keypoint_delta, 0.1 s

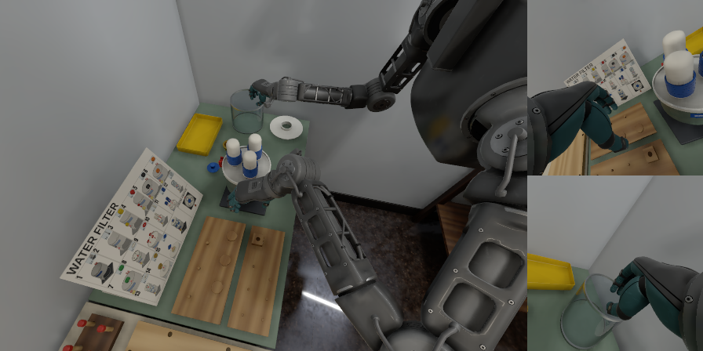R -12 671 863, -23 93 30, -58 -38 72, 22, tips 15 30 123, 21 65 125, 4 68 125, -12 70 122. L -15 604 319, 0 100 1, 99 0 -10, 60, tips 15 -9 125, 21 -84 125, 4 -84 125, -12 -85 122. Base. Camera 1638, 3 82 57, 100 -3 0

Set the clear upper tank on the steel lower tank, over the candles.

R498526498504502498501495513t500495502i500504501m500501501r500500500 L500500501495499500504500499t500501500i500500500m500499500r500500500 B500500500
